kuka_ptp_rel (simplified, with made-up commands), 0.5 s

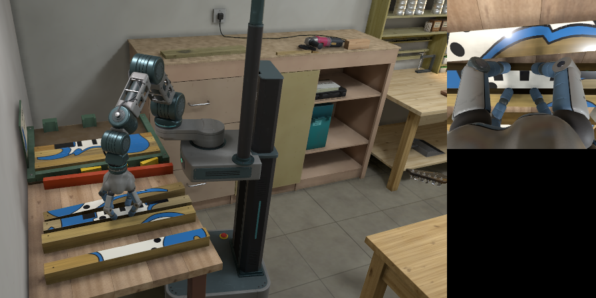R joints 3 -68 33 99 0 47 -84, 403 359 873, 0 1 -100, -85 52 0, 62, tips 0 -42 156, 39 0 155, 0 39 156, -39 0 155. Torso joints 590. Base. Camera 286 1529 1770, -17 -86 -49, -99 16 6

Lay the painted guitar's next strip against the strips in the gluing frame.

PTP_REL {A1 -0.09, A2 0.05, A3 1.22, A4 0.19, A5 0.03, A6 -1.42, A7 0.02}
GRIP(50.6)
SET_thumb({thumb_x 0.0, thumb_y 5.8, thumb_z -0.7})
SET_index({index_x -10.7, index_y 0.0, index_z -1.4})
SET_middle({middle_x 0.0, middle_y -10.7, middle_z -1.7})
SET_ring({ring_x 11.5, ring_y 0.0, ring_z -1.8})
